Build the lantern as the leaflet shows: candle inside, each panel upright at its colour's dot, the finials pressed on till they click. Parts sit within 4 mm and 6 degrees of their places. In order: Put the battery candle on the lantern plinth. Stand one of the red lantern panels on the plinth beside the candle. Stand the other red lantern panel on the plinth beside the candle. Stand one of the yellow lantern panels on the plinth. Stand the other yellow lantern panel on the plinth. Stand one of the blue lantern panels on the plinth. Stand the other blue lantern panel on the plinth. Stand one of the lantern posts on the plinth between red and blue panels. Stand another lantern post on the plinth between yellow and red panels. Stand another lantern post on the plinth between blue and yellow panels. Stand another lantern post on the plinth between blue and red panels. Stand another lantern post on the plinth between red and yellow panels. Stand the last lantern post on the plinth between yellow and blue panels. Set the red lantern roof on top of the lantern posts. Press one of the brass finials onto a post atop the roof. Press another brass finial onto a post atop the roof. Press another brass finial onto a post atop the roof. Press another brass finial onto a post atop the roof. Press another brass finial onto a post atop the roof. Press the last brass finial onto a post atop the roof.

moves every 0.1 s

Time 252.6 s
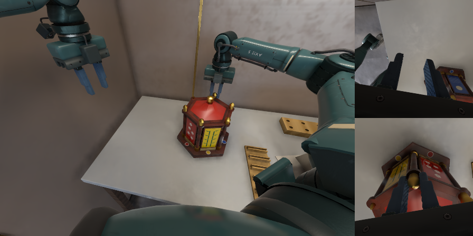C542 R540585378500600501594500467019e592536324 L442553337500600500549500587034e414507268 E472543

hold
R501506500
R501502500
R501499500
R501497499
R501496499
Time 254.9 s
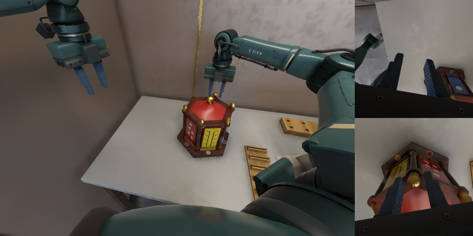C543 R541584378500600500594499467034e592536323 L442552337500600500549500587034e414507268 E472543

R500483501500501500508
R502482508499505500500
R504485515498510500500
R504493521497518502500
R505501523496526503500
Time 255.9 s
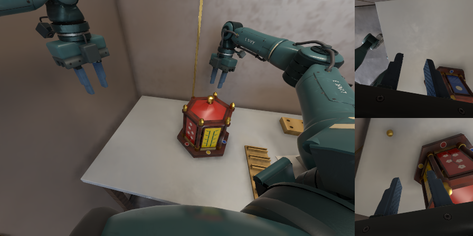C543 R544581396487599492545499411042e580534330 L442552337500600500549500587034e414507268 E472543

R502512517499530505500
R503513516499530505500
R502515516500529505500
R502517515501529505500
R502518514501530505500
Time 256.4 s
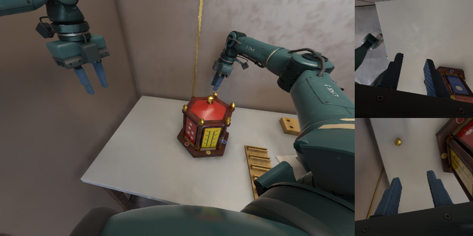C543 R545590404475597502491500400042e579538331 L442552337500600500549500587034e414507268 E472543

R502520513501530506500
R502522513502529505500
R503527512503528504500
R502531511503524504500
R502539508502515503500
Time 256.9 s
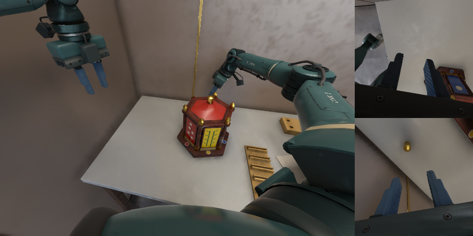C543 R546602410472594517447500415042e583544329 L442552337500600500549500587034e414507268 E472543

R501543506
R501536503
R500523501
R500511500
hold
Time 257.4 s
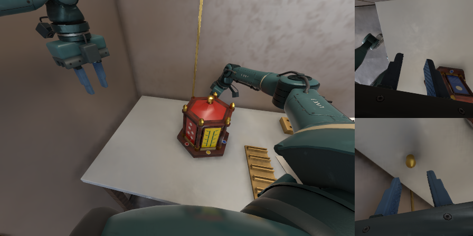C543 R546618412472594519443500418042e580551330 L442552337500600500549500587034e414507268 E472543

hold
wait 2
R500506501
R500513502
R500521501
R500523501
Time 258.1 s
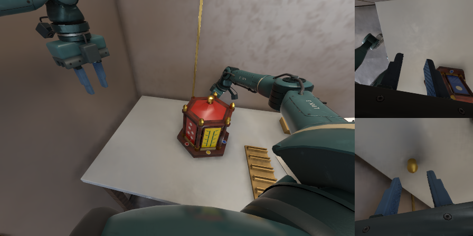C543 R546623412472594519443500418042e577553330 L442552337500600500549500587034e414507268 E472543

R500519501
R499512500
R500506500
hold
hold
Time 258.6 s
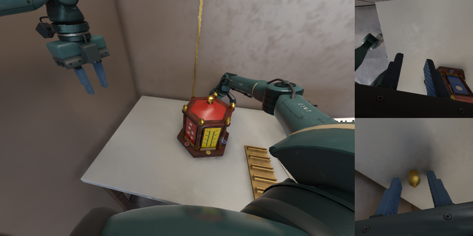C543 R546629413472594519443500418042e574557331 L442552337500600500549500587034e414507268 E472543

R500500500500500500460
R500500500500500500460
R500500500500500500463
hold
hold
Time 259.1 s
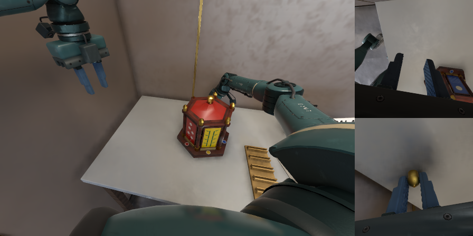C543 R546629413472594519443500418019e574557331 L442552337500600500549500587034e414507268 E472543

hold
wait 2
R500496500
R500490500
R500480500
R499471498
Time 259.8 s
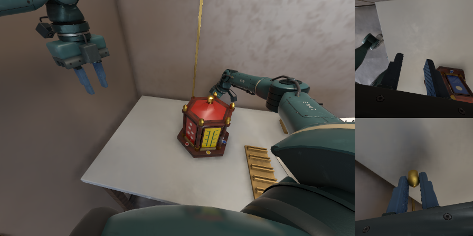C543 R546623413472594520443500418019e577554330 L442552337500600500549500587034e414507268 E472543

R497460496e516477497
R494454493500499500500
R491452489500497500500
R488454486499495500500
R485456482499494500500
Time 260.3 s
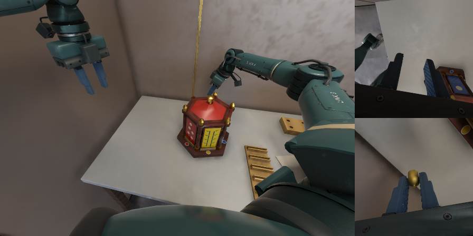C543 R542598407471594518447500415019e585543328 L442552337500600500549500587034e414507268 E472543

R481458478500493500500
R479461475500493500500
R476465472499493501500
R474469470499493501500
R473472468500493500500
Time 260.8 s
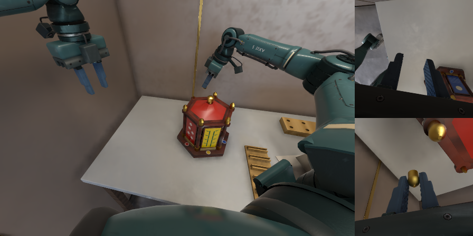C543 R530579392469594514459500409019e591537324 L442552337500600500549500587034e414507268 E472543

R471476466500493500500
R471482466499494500500e502493498
R475494472499496501500e502494498
R481507478499497500500
R489514487
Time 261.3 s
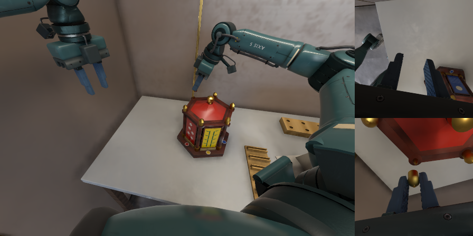C543 R517575377468594511466500406019e592534323 L442553337500600500549500587034e414507268 E472543

R495515494
R499510498500500501500
hold
hold
hold
R500502501500500499500
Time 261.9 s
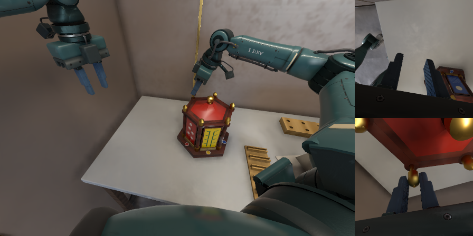C543 R516579376467594511466500406019e593536323 L442553337500600500549500587034e414507268 E472543

R500505501
R500506501
R501506501
R501506501
R500508500
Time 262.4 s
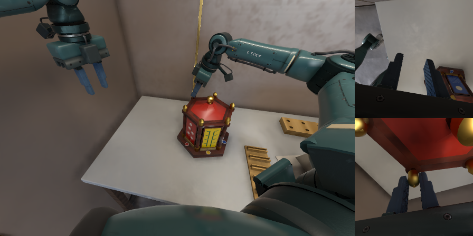C543 R517582377468594511466500406019e593536323 L442553337500600500549500587034e414507268 E472543

R500509500
R500509500
R501511499
R501515499
R501515500
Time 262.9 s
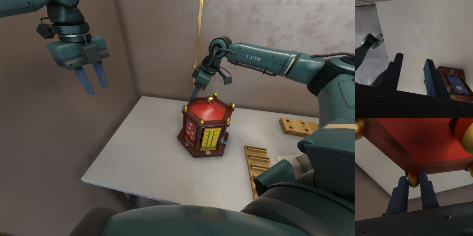C542 R516584377467593513466501406019e593537323 L442553337500600500549500587034e414507268 E472543

hold
hold
hold
hold
R501506499
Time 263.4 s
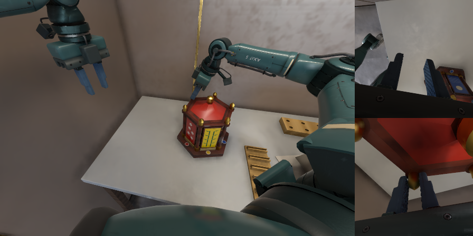C542 R516585377467593513466501406019e593537323 L442553337500600500549500587034e414507268 E472543

R501502499
R501499500
R500497500
R499496500
hold
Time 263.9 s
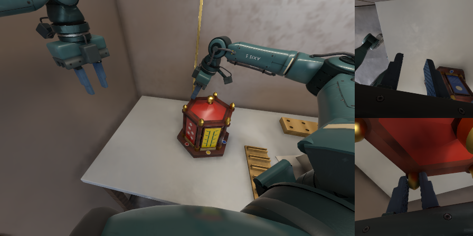C543 R517584377468594511466500406019e593537323 L442553337500600500549500587034e414507268 E472543

hold
hold
R500499500
R500502499
R500504499
R500503500
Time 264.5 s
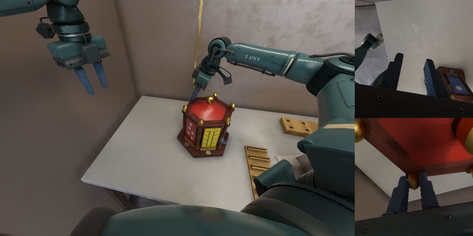C543 R516585377468594512466500406019e593537323 L442553337500600500549500587034e414507268 E472543

hold
R500502500
hold
R500502500500500500515
hold
hold
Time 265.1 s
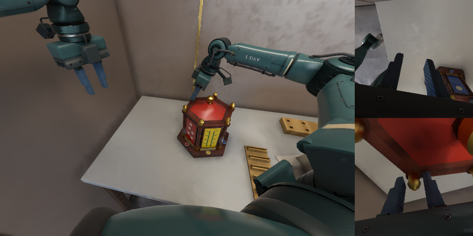C543 R516585377468594512466500406029e593537323 L442553337500600500549500587034e414507268 E472543

hold
hold
R500497500
R500493500
R500487500
R502482500
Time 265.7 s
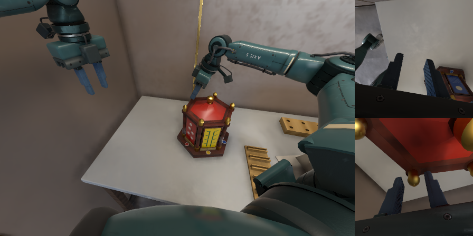C543 R517582377468594512466500406034e593537323 L442553337500600500549500587034e414507268 E472543

R512476503500500499500
R524474508499500497500
R537477512498500495500
R546483514497500493500
R551487515497500492500
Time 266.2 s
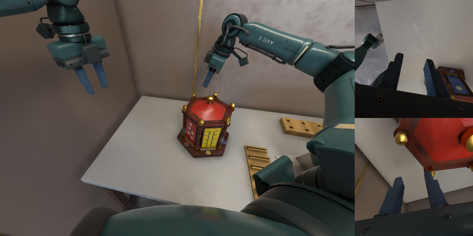C543 R531570381474596509466500406034e595534321 L442553337500600500549500587034e414507268 E472543

R552489516496500491500
R552491516496500490500e498491500
R552493516497500490500
R553494515497500490500
R553497515497500491500
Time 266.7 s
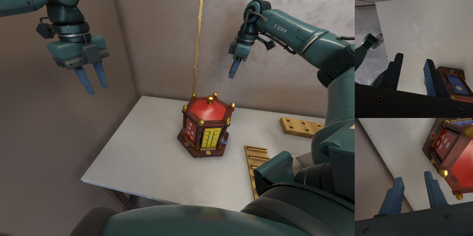C543 R560566390491600503466500406034e594530322 L442553337500600500549500587034e414507268 E472543

R548501515497500492500
R542506514498500493500
R529511510
R516513505500500498500
R506509502
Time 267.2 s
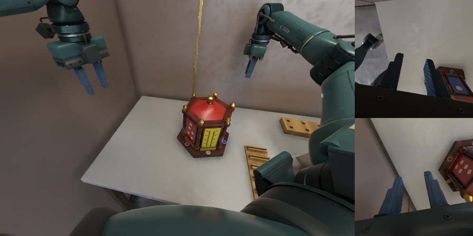C543 R579569396499600499466499406034e591530323 L442553337500600500549500587034e414507268 E472543

hold
hold
hold
hold
hold
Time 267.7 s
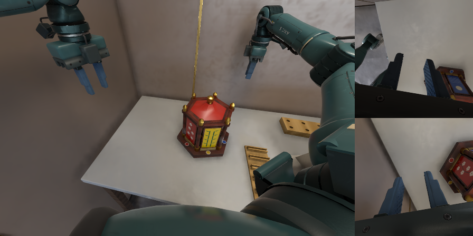C543 R579570396500600500466500406034e591531323 L442553337500600500549500587034e414507268 E472543

R500500500
hold
hold
hold
hold
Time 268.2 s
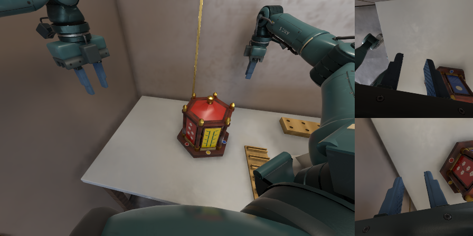C543 R579570396500600500466500406034e591531323 L442553337500600500549500587034e414507268 E472543

done
